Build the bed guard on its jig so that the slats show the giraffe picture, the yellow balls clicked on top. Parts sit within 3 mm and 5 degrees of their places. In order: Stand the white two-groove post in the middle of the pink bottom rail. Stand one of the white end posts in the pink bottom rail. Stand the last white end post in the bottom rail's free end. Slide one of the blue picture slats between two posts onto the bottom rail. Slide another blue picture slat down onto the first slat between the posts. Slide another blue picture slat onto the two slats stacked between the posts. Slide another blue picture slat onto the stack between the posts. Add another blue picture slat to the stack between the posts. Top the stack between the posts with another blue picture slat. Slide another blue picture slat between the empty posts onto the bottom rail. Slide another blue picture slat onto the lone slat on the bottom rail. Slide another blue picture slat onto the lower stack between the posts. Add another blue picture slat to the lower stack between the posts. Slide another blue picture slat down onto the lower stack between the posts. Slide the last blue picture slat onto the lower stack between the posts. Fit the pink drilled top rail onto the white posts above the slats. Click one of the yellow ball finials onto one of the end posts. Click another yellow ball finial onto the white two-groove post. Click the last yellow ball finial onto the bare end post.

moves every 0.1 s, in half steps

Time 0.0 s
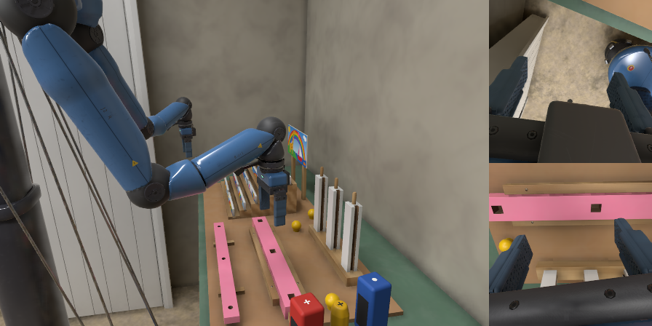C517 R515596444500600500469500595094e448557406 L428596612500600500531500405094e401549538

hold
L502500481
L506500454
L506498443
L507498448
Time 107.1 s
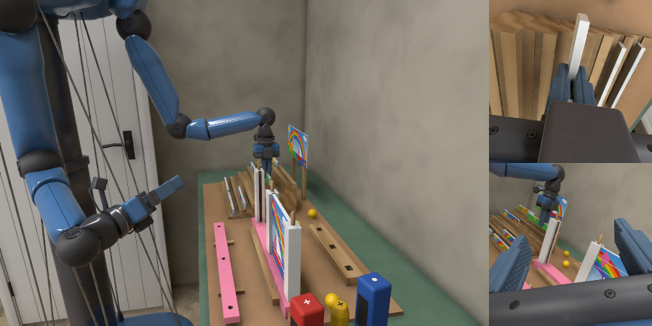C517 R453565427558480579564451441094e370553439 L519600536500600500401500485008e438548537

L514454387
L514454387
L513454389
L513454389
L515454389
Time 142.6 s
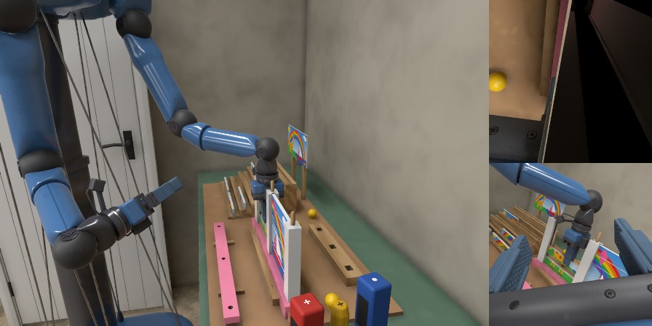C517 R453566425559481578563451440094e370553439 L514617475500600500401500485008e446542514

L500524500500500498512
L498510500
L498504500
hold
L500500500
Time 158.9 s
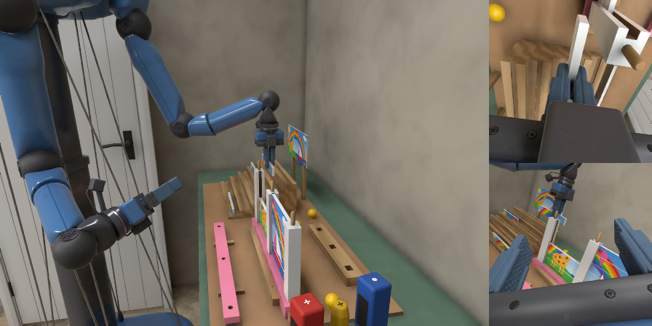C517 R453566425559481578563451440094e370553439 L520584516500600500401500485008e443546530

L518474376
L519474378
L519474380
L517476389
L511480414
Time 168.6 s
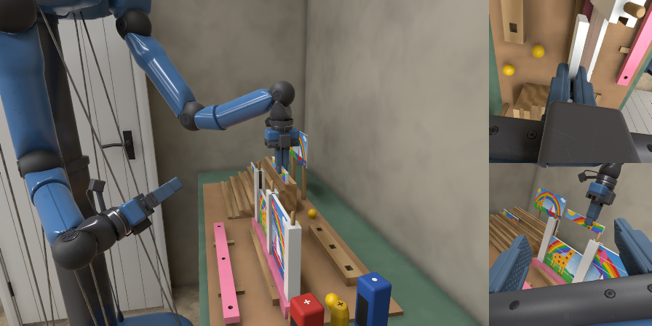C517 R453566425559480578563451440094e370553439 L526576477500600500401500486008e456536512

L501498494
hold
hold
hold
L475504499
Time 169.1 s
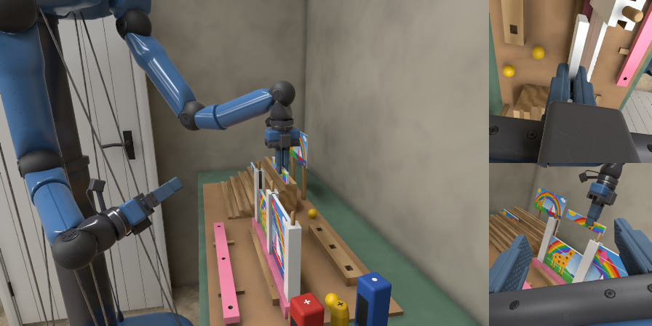C517 R453566425559481578563451440094e370553439 L526576476500600500401500486008e456536511

L452508495
L448508494
L458506496
L473508497
L487512498
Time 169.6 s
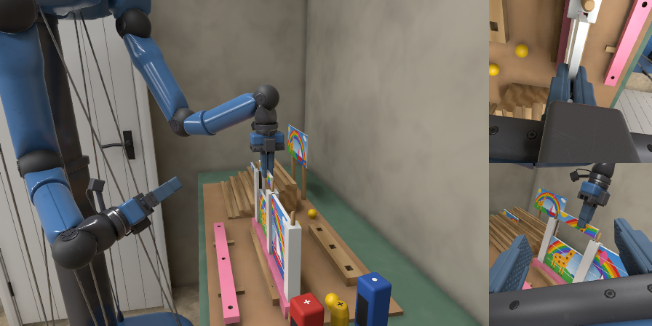C517 R453566425559480578563451440094e370553439 L515578475501600500401501486008e448541513

L498514498
L500512500
L500506500
hold
hold
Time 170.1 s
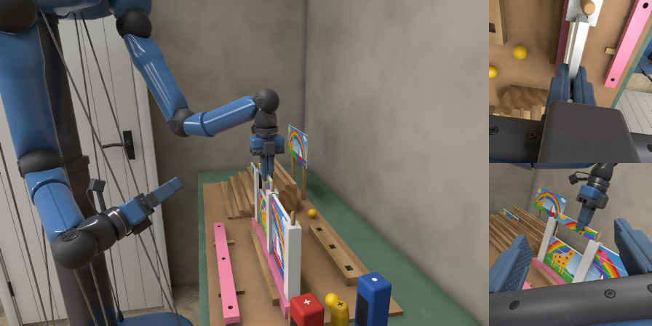C517 R453566425559481578563451440094e370553439 L515581475500600500401500486008e447541513

hold
hold
L500530502
L500558502
L500560500
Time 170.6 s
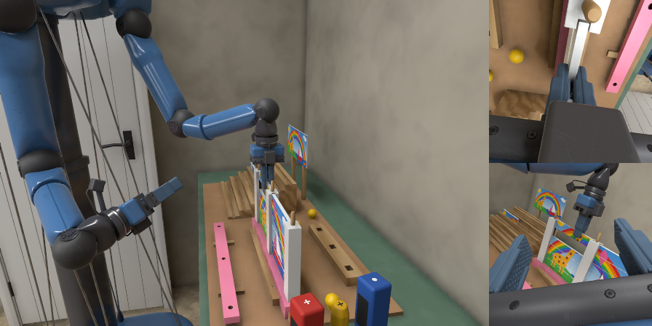C517 R453566425559481578563451440094e370553439 L515587475500600500401500486008e446542514

L500550500
L500536500
L500522500500500500512
L498510500
hold
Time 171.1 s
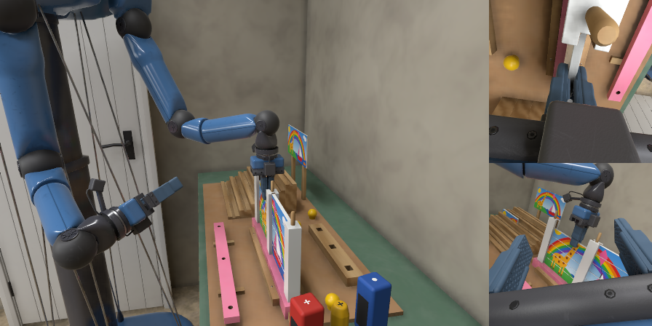C517 R453566425559481578563451440094e370553439 L515596475500600500401500486008e445543515

L500500500
hold
hold
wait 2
L498474500
L495450505
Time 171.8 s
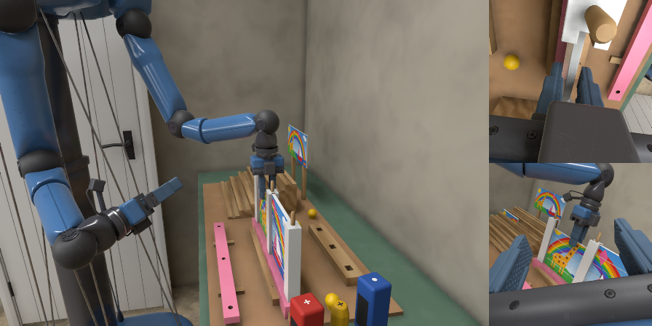C517 R453566425559481578563451440094e370553439 L515594475500600500401500486020e445543515

L476454525499500496500
L458472545497500495500
L449482559497500495500
L448488565497500495500
L453496571499500494500
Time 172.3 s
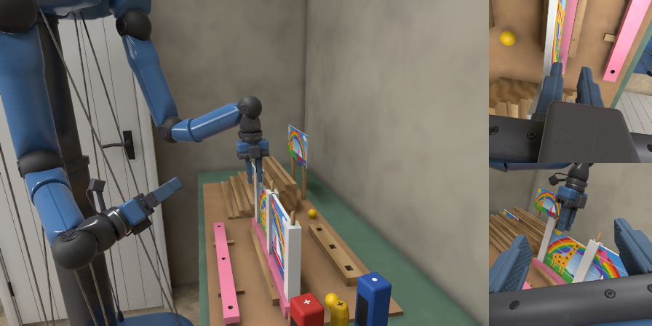C517 R453566425559480578563451440094e370553439 L504586487505600497401505486020e432549523

L462500575499500496500
L471502577
L480506582
L490512592
L498518602
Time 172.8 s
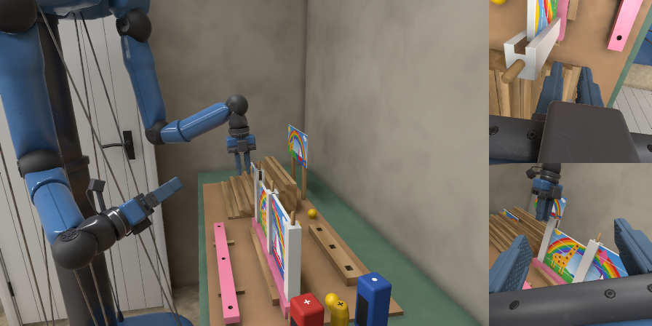C517 R453566425559481578563451440094e370553439 L497587510507600496401506486020e419552533

L506524611502500502500
L513528618503500504500
L518528619
L520528620502500502500
L518528621505500503500
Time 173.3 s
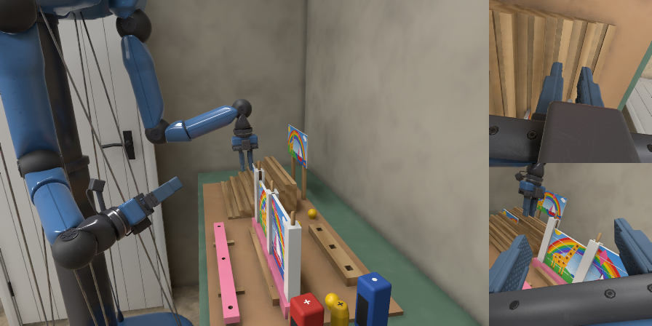C517 R453566425559481578563451440094e370553439 L499593539505600497401505486020e419553537

L518528621
L518528621502498502500
L518528621502498502500
L518528621503500504500
L518528621
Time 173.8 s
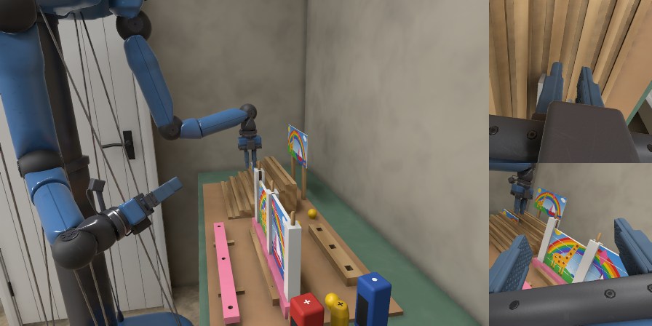C517 R453566425559481578563451440094e370553439 L504602576502600498401502485020e430550545

L519526618502500502500
L518524611503500504500
L513518585
L509512557
L505504527
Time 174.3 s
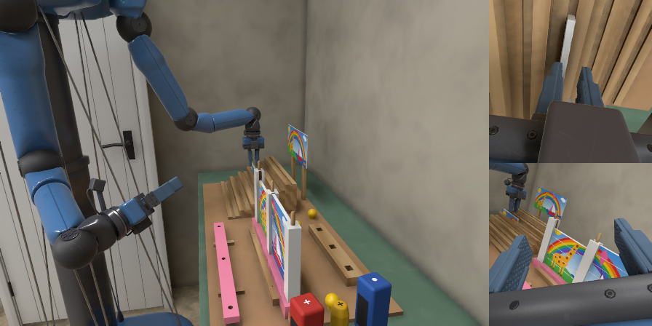C517 R453566426559481578563451440094e370553439 L507609601500600499401500485020e441544558

L502498508
L500498500502500500500
hold
hold
hold
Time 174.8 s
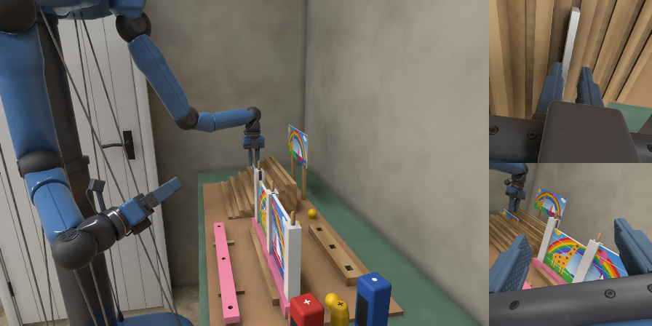C517 R453566425559480578563451440094e370553439 L508608602500600500401500485020e442544558

L506522501
L510540500
L508540500
L502534502
L500522500
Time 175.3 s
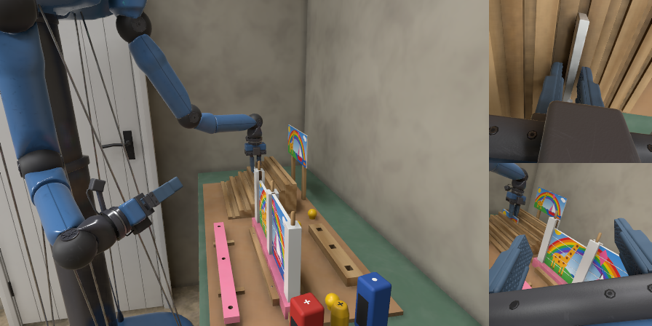C517 R453566425559481578563451440094e370553439 L509617603500600499401500485020e444542559

L500510500
hold
hold
L500498500500500500480
hold
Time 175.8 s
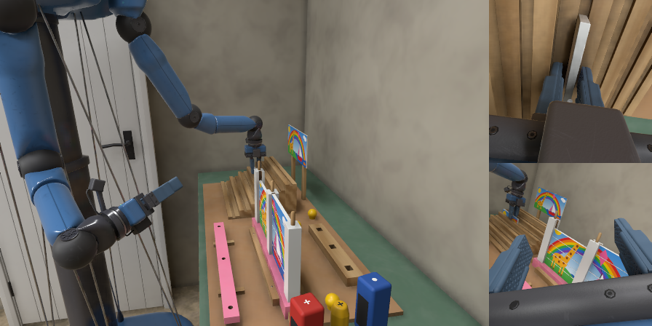C517 R453566425559481578563451440094e370553439 L509619603500600500401500485020e444542560

hold
hold
hold
hold
L500468500
L500440492
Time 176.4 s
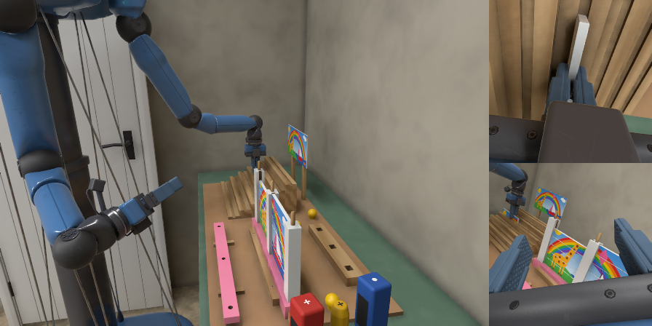C517 R453566425559481578563451440094e370553439 L509618603500600499401500485008e444543559

L504436458
L507444421
L511454394
L515466379
L516470374
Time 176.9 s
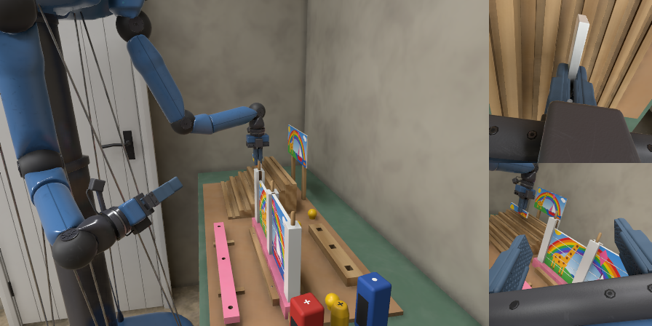C517 R453566425559480578563451440094e370553439 L512601581500600500401500485008e439547549

L516470374
L516472376
L516472376
L516470375
L515470373
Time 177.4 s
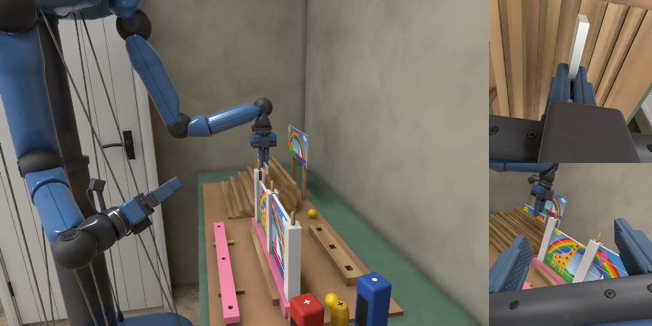C517 R453566425559481578563451440094e370553439 L517593547500600500401500485008e438548539

L518470374
L516468375
L516470375
L516470376
L516470376
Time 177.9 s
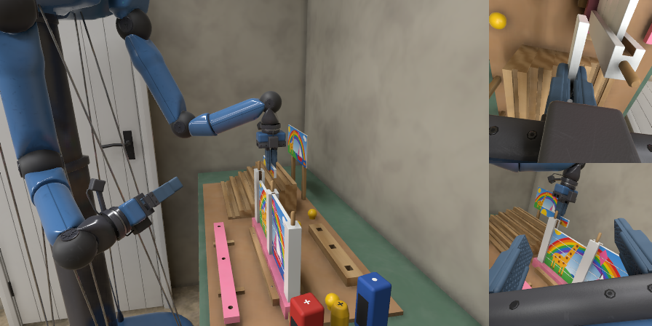C517 R453566425559481578563451440094e370553439 L521586515500600500401500485008e445545528

L516470376
L515470379
L515472389
L510478416
L506484446
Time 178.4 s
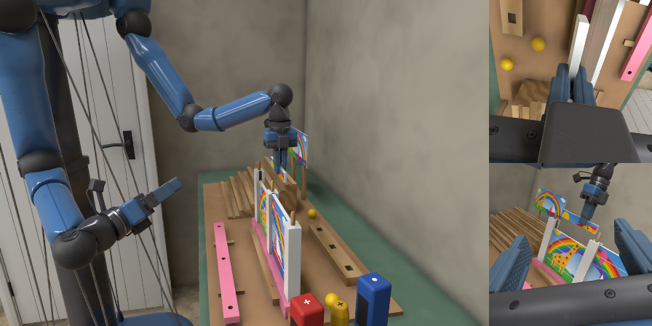C517 R453566425559480578563451440094e370553439 L525577481500600500401500485008e455537514

L504490471
L503496485
L501498494
hold
hold
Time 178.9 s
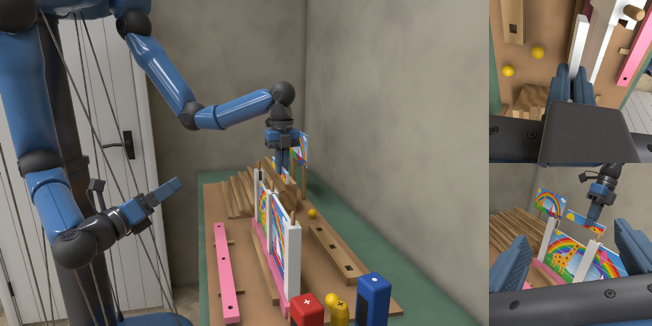C517 R453566425559481578563451440094e370553439 L526576477500600500401500485008e456536512

hold
L477502496
L454506493
L448508494
L456506496
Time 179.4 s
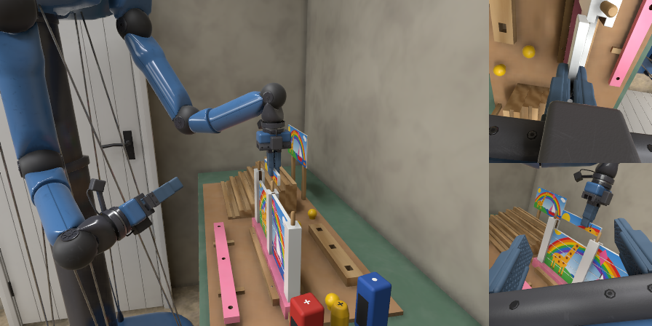C517 R453566425559481578563451440094e370553439 L518577476500600500401500485008e450540513

L473510495
L487514498
L498514500
L500512500
L500506500
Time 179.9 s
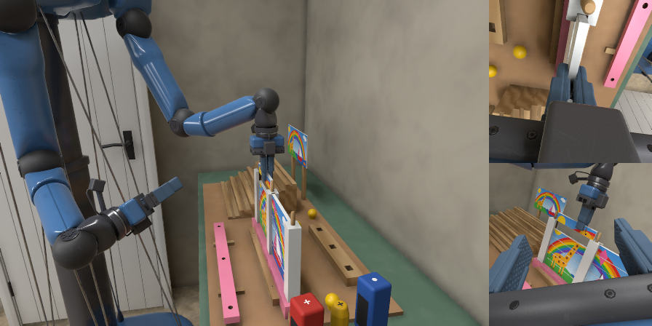C517 R453566425559481578563451440094e370553439 L515580475500600500401500485008e447541514

hold
hold
hold
L500500500
L500506500
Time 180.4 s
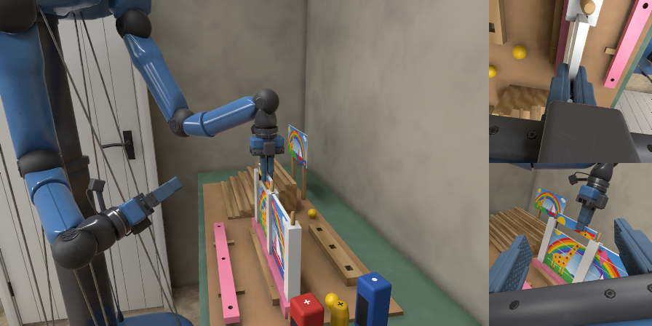C517 R453566425559481578563451440094e370553439 L515581475500600500401500485008e447541514

L500514500
L500520500
L500522500
L498522500
L500520500
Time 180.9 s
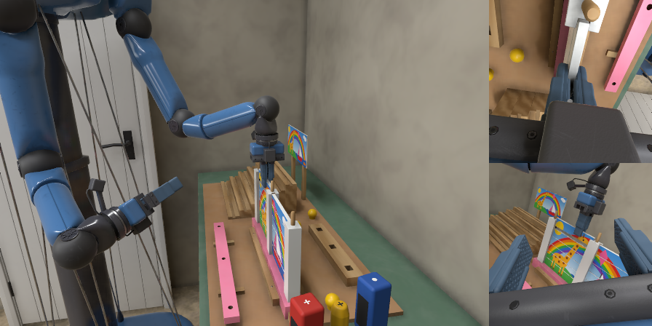C517 R453566425559481578563451440094e370553439 L515586475500600500401500485008e446542514

L500516500500500500512
hold
hold
hold
hold
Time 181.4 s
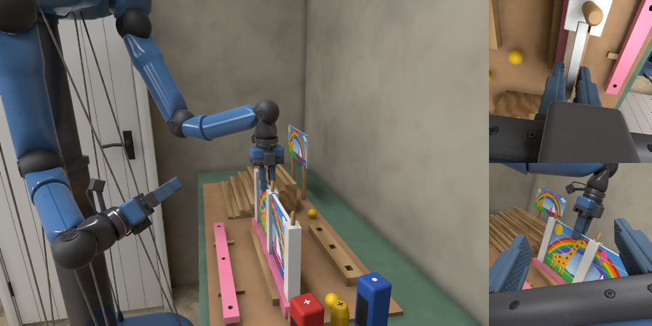C517 R453566425559481578563451440094e370553439 L515588475500600500401500485020e446542514

hold
hold
hold
L500474500
L496452499500500498540
L480458490497500496500
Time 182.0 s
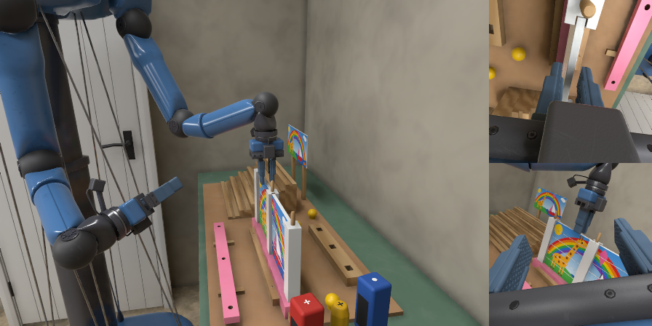C517 R453566425559481578563451440094e370553439 L514582475501600499401501485020e446542514

L459476480495500495500
L450490475493502493500
L448506474493502493500
L449536467493500497500
L452566465492500500500
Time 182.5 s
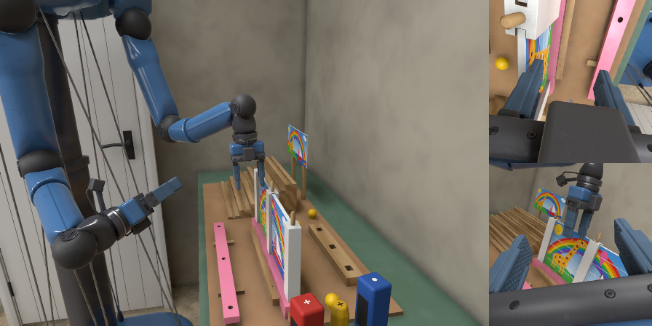C517 R453566425559480578563451440094e370553439 L500585467506600493401505486060e436547516

L452586463490502502500
L451596461490502502500
L451600461490500502500
L451600461490502502500
L453598460490502502500
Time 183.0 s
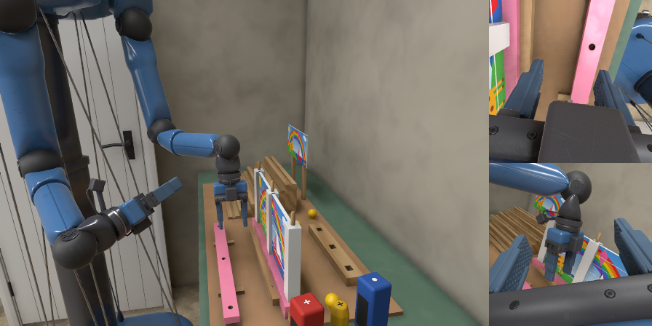C517 R453566425559481578563451440094e370553439 L487613456504599484401502487060e426550519

L458590463490500502500
L466568472492500502500
L478544482
L490522492
L498506498498500500500
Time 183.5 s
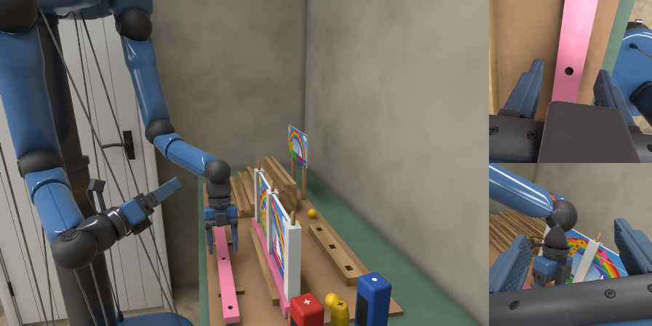C517 R453566425559481578563451440094e370553439 L480626450503598480401500487060e425550518

hold
hold
L500524500500498500486
L500548498
L502552498500498500500
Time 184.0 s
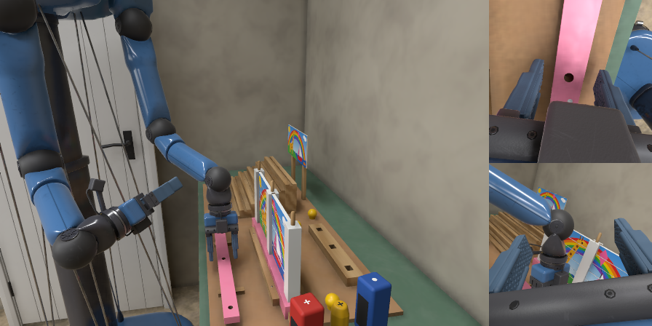C517 R453566425559481578563451440094e370553439 L480633450503598479401500486060e426549517

L502542498
L500526500
L500510500
hold
hold
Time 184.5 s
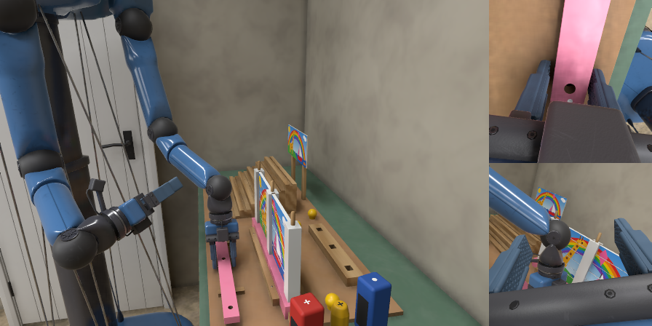C517 R453566425559481578563451440094e370553439 L480638450503598479401500486046e428548515

L500500500500500500460
L500500500500500500460
L500498500500500500460
hold
hold
L500500500500500500464
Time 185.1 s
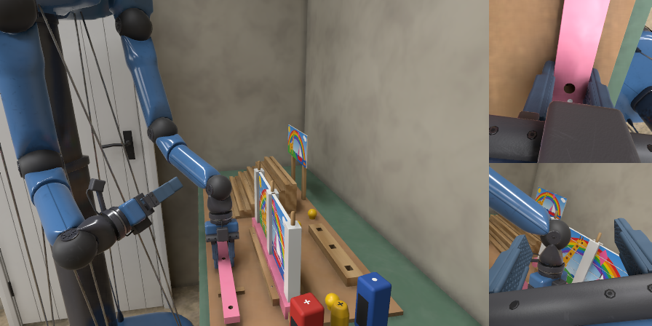C517 R453566425559481578563451440094e370553439 L480638450503598479401500486036e428548515

hold
hold
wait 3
L500470500
L504436501
L517412503
